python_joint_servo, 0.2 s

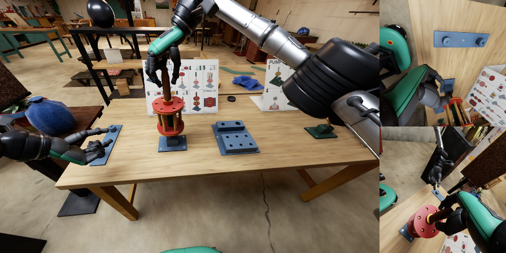R joints 110 11 -74 52 119 -91 -57, 560 30 1083, -1 0 -100, -25 97 0, 29, tips 15 25 125, 24 69 126, 6 69 125, -10 41 65, -21 39 59. L joints 53 98 -53 130 -77 34 -23, 479 240 932, 68 -72 -14, 9 -11 99, 18, tips 15 -24 125, 15 -70 126, 6 -43 74, -10 -40 66, -22 -39 59. Torso joints 196. Base. Head -5 32. Camera 170 -7 1248, 73 -7 -68, -9 -100 2
right.servo_j([1.927, 0.195, -1.287, 0.902, 2.080, -1.591, -0.986])
right.gripper.move(0.029)
right.move_thumb(0.015, 0.025, 0.125)
right.move_index(0.024, 0.069, 0.126)
right.move_middle(0.006, 0.069, 0.125)
right.move_ring(-0.010, 0.041, 0.065)
right.move_little(-0.021, 0.039, 0.059)
left.servo_j([0.918, 1.718, -0.930, 2.271, -1.335, 0.598, -0.394])
left.gripper.move(0.018)
left.move_thumb(0.015, -0.024, 0.125)
left.move_index(0.015, -0.070, 0.126)
left.move_middle(0.006, -0.043, 0.074)
left.move_ring(-0.010, -0.040, 0.066)
left.move_little(-0.022, -0.039, 0.059)
torso.move(0.196)
base.move(0.000, 0.000, 0.000)
head.move(-0.087, 0.560)

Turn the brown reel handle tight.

right.servo_j([1.934, 0.135, -1.280, 0.793, 2.098, -1.674, -1.117])
right.gripper.move(0.030)
right.move_ring(-0.010, 0.040, 0.066)
left.servo_j([0.919, 1.719, -0.929, 2.273, -1.338, 0.599, -0.391])
left.move_index(0.015, -0.071, 0.126)
left.move_ring(-0.010, -0.041, 0.065)
left.move_little(-0.021, -0.039, 0.059)
head.move(-0.084, 0.558)
